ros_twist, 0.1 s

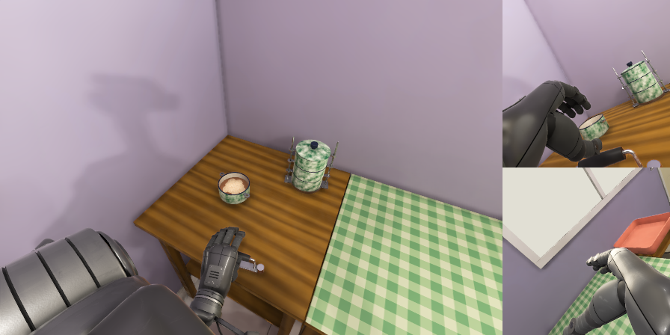R 320 -426 1224, 77 59 -26, 61 -79 5, 96, tips 15 -12 123, 21 106 124, 4 106 125, -13 107 122, -28 104 102. L 268 261 898, 76 26 -60, -52 -32 -79, 50, tips 15 -15 124, 21 -80 125, 4 -80 125, -12 -80 122, -28 -82 109. Base. Head 38 42. Camera 59 51 1439, 58 46 -67, 62 -78 -1

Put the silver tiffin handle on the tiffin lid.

right_twist: {linear: {x: 0.000, y: 0.000, z: 0.000}, angular: {x: 0.00, y: 0.00, z: 0.00}}
right_gripper: {position: 0.096}
right_thumb: {thumb_x: 0.000, thumb_y: 0.000, thumb_z: 0.000}
right_index: {index_x: 0.000, index_y: 0.000, index_z: 0.000}
right_middle: {middle_x: 0.000, middle_y: 0.000, middle_z: 0.000}
right_ring: {ring_x: 0.000, ring_y: 0.000, ring_z: 0.000}
right_little: {little_x: 0.000, little_y: 0.000, little_z: 0.000}
left_twist: {linear: {x: -0.072, y: -0.011, z: -0.065}, angular: {x: 0.30, y: 0.07, z: -0.09}}
left_gripper: {position: 0.050}
left_thumb: {thumb_x: 0.000, thumb_y: 0.000, thumb_z: 0.000}
left_index: {index_x: 0.000, index_y: 0.000, index_z: 0.000}
left_middle: {middle_x: 0.000, middle_y: 0.000, middle_z: 0.000}
left_ring: {ring_x: 0.000, ring_y: 0.000, ring_z: 0.000}
left_little: {little_x: 0.000, little_y: 0.000, little_z: 0.000}
cmd_vel: {linear: {x: 0.000, y: 0.000}, angular: {z: 0.00}}
head: {pan: 0.00, tilt: 0.00}
